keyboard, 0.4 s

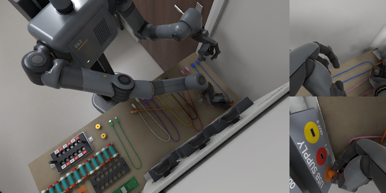R 357 853 250, 96 2 -26, -5 100 -8, 2, tips 14 36 123, 24 54 125, 6 53 127, -14 43 56. L 245 752 437, 1 78 -63, -87 -30 -39, 15, tips 17 -24 107, 26 -68 109, 6 -44 75, -13 -40 67. Base. Camera 911, -7 94 33, 100 8 0

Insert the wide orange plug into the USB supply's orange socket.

R> a8 f2 w7 x2 L> d3 f3 s3
